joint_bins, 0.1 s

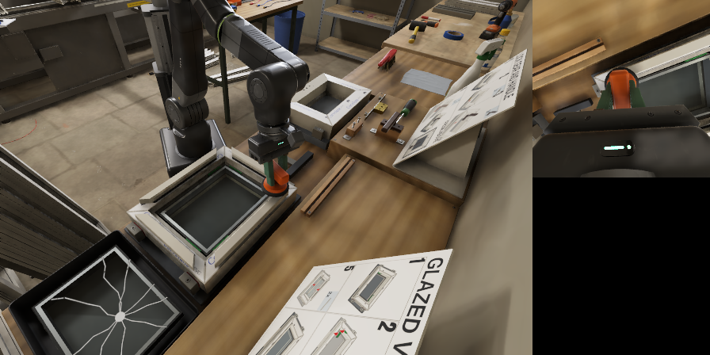R joints -24 24 79 -3 66 12, 559 138 994, 20 4 -98, 22 -98 1, 26. Torso joints 344. Base. Camera 956 -68 1458, -63 28 -72, 38 93 4

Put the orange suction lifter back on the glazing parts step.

122 138 115 125 134 145 0 128 128 128 128
